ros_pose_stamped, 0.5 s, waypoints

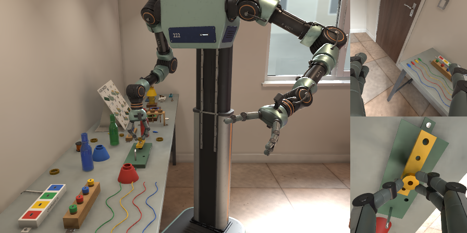R 206 -255 84, 4 7 -100, -83 55 0, 17, tips 0 -16 145, 12 18 146, -12 17 146. L 467 383 301, 88 -37 -29, -28 -91 32, 126, tips 0 75 145, 12 -74 147, -12 -74 147. Base. Camera 1205 618 577, -80 -53 -28, -54 84 -2
right_pose: {position: {x: 0.2065, y: -0.2547, z: 0.0836}, orientation: {x: -0.472, y: 0.881, z: 0.020, w: 0.032}}
right_gripper: {position: 0.0171}
right_thumb: {thumb_x: 0.0000, thumb_y: -0.0164, thumb_z: 0.1454}
right_index: {index_x: 0.0115, index_y: 0.0184, index_z: 0.1465}
right_middle: {middle_x: -0.0115, middle_y: 0.0173, middle_z: 0.1462}
left_pose: {position: {x: 0.4668, y: 0.3828, z: 0.3006}, orientation: {x: 0.804, y: -0.026, z: 0.555, w: 0.214}}
left_gripper: {position: 0.1261}
left_thumb: {thumb_x: 0.0000, thumb_y: 0.0751, thumb_z: 0.1454}
left_index: {index_x: 0.0115, index_y: -0.0741, index_z: 0.1465}
left_middle: {middle_x: -0.0115, middle_y: -0.0741, middle_z: 0.1465}
base: {forward: 0.0000, left: 0.0000, turn_left: 0.000}

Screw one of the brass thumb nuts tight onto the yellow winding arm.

right_pose: {position: {x: 0.2068, y: -0.2549, z: 0.0771}, orientation: {x: -0.472, y: 0.881, z: 0.019, w: 0.028}}
right_gripper: {position: 0.0024}
right_thumb: {thumb_x: 0.0000, thumb_y: -0.0043, thumb_z: 0.1404}
right_index: {index_x: 0.0115, index_y: 0.0080, index_z: 0.1431}
right_middle: {middle_x: -0.0115, middle_y: 0.0074, middle_z: 0.1427}
left_pose: {position: {x: 0.4667, y: 0.3829, z: 0.3005}, orientation: {x: 0.804, y: -0.026, z: 0.554, w: 0.215}}
base: {forward: 0.0001, left: 0.0000, turn_left: 0.000}
